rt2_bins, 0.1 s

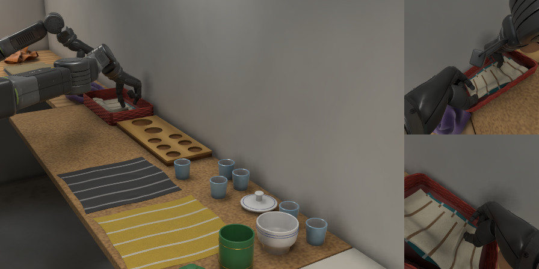R 739 57 46, 6 10 -99, 98 -21 4, 18, tips 15 24 125, 16 70 125, 6 44 75, -10 40 67, -22 39 60. L 678 201 133, -4 -10 -99, -93 37 0, 4, tips 15 -33 124, 16 -60 125, 6 -44 75, -10 -40 66, -21 -39 60. Base. Camera -380 -1375 602, 68 65 -35, 69 -72 0

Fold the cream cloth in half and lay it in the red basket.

0 126 129 130 128 128 128 207 128 128 128 128 128 128 128 128 128 128 128 128 128 128 128 128 128 128 128 128 128 244 128 128 128 128 128 128 128 128 128 128 128 128 128 128 128 128 128 128
